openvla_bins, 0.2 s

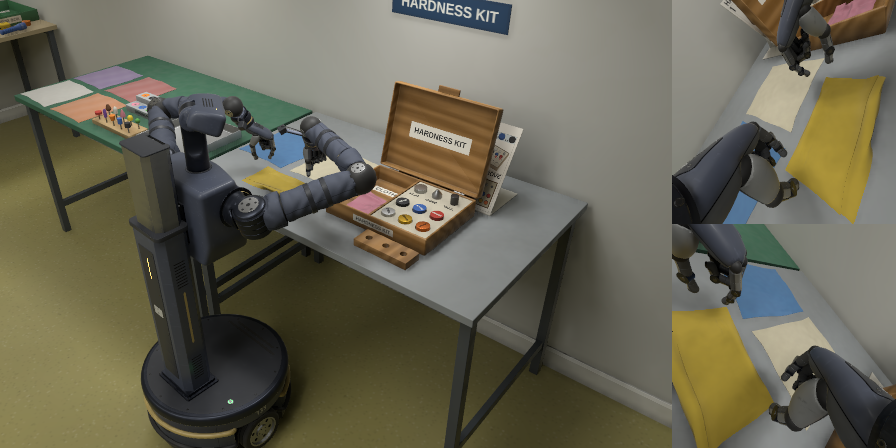R -92 -192 2215, -7 88 47, 16 -46 88, 22, tips 15 21 124, 15 72 125, 7 44 74, -10 40 66, -22 39 60. L -270 -251 2307, -7 82 57, -96 9 -25, 21, tips 15 -22 124, 15 -72 126, 6 -43 74, -10 -40 66, -22 -39 59. Base. Camera 1123, -1 -84 -55

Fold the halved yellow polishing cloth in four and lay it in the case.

126 126 128 133 107 119 58 128 128 128 128 128 128 128 128 128 128 128 128 128 128 128 124 131 120 133 149 138 55 128 128 128 128 128 128 128 128 128 128 128 128 128 128 128 128 128 128
